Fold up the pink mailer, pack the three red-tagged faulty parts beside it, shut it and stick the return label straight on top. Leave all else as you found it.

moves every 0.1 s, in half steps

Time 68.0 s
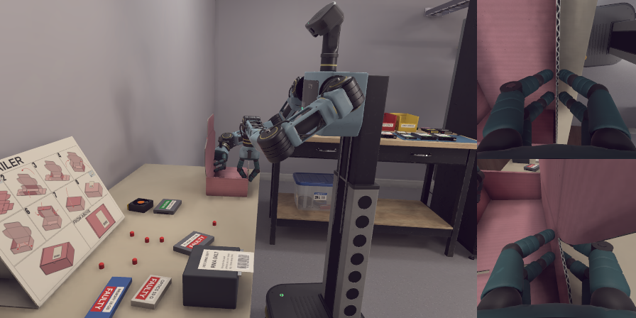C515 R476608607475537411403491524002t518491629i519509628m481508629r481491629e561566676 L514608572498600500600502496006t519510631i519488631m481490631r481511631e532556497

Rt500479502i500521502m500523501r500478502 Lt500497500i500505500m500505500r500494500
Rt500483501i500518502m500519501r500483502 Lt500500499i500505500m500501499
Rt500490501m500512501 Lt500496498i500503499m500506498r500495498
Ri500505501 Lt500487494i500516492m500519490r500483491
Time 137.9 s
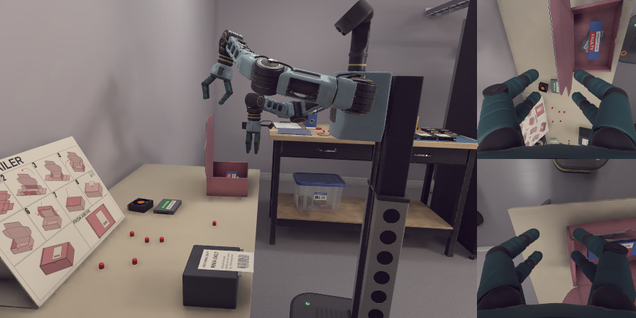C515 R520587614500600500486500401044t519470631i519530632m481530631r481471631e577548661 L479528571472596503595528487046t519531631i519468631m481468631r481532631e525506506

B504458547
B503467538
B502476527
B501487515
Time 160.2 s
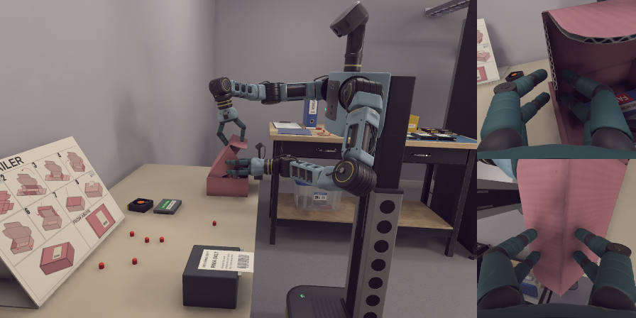C515 R499570577527596499404527502050t518467631i519533631m481533631r481468631e540525629 L496591549403509523525517595020t519515630i519479632m481481630r481516630e586573470

Rm500501500
hold
Lt500501500
Ri500499500
Rm500499500 L506498501t500501500m500499500
L531498500494502499500e526502495
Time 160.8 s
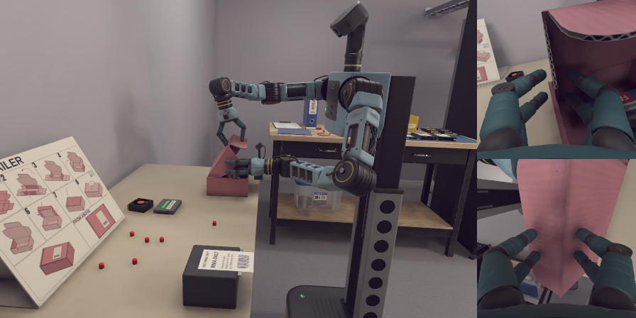C515 R499570577527596499404527502051t518467631i519534631m481534631r481468631e540525629 L496591549403509523525517595026t519521631i519479631m481479631r481521630e586573470

L558496497489504496500t500502500i500499500m500498500r500501500e542498484
Rm500499500 L580494493483506495500
R504500501501500504500m500499500r500501500 L587492484480508493500t500503500i500498500m500498500r500503500
R506506501501500514500t500504500i500493500m500493499r500506499 L566488451476510492500i500498500
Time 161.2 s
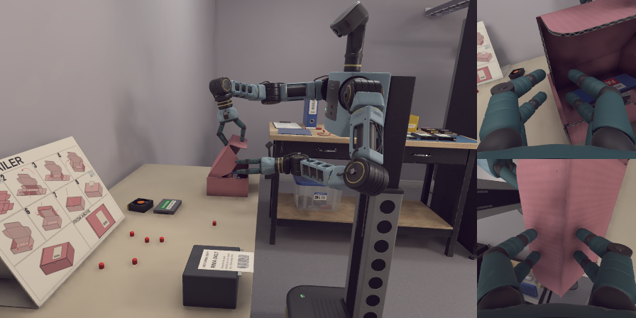C515 R499570577526597499404526502051t518467631i519534631m481534631r481468631e540525629 L508590547404514526528524593029t519523631i519478631m481477631r481522631e592571466

R510514500501500528500t500506500i500491499m500490499r500509499 L537486416470512489500i500498500m500498500
R514520501501500538500i500491499 L503490396461522485500
R518524501502500544500t500505499i500492499m500492499r500508499 L479496396453532478500i500499500
R521528502500500547500 L461502410448542473500
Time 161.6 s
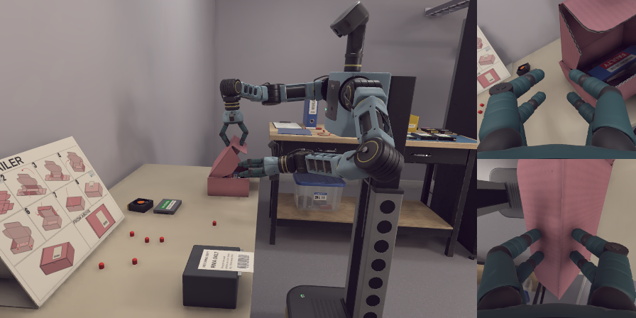C515 R500573577506600501400506503038t518473630i519527630m481527631r481474630e541527637 L509590533410528533542539582032t519524631i519476631m481476631r481524631e593555451

R521530502500500547500 L453504423447546467500t500501500i500499500r500501500
R521532502500500547500i500497499m500497499 L453500431447548465500
R521532502500500545500i500499500 L458492437449546465500
R518534501500500543500m500499500 L462486440451544464500
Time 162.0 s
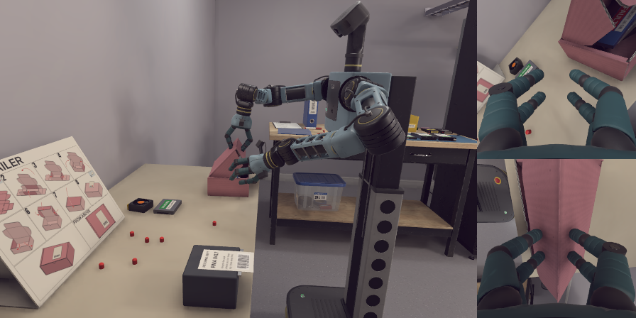C515 R502577577481598501402481503034t518474630i519524630m481524630r481475630e543530645 L502591522427555541568549554034t519525631i519475631m481476631r481524631e587535444

R514534501500500543500e512510530 L465482443450544462500m500499500
R514538501500500543500i500498500m500499500 L466482445450544460500
R516542501500498543500r500502500 L466484449449548456500
R519548503502498542500 L467486453449552455500
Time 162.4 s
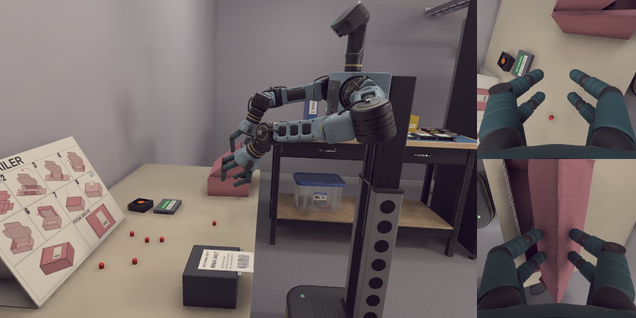C515 R504582577459591501409459502034t518474630i519524630m481524630r481477630e545532650 L496589512450578536586544524034t519525631i519475631m481475631r481525631e582529444

R519552503501498540500i500499500 L467490453447552455500
R521552502501500538500 L465492454447552455500
R523552502501500536500 L462492450445552455500
R522542500499500518500 L462492450443550456500
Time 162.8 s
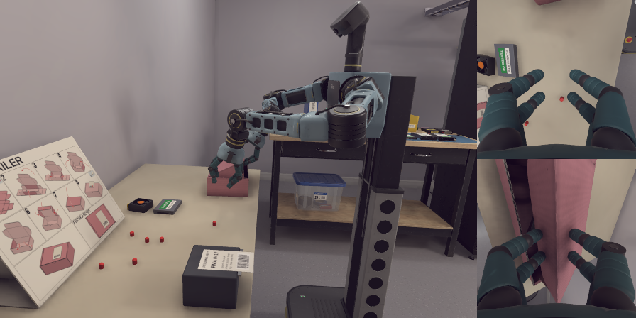C515 R507590577442581502419442502034t518474630i519524630m481524630r481476630e547536651 L490588503479595522596524488034t519525631i519475631m481475631r481525631e569534450

R516526501499500494500 L464492448443550458500
R513512502498500470500i500499500m500499500r500502500 L472492458453540464500
R511502502498500456500t500499500i500501500m500501500r500499500 L483494475469526477500
R511498502499500449500t500496501i500504501m500504501r500495501e493486493
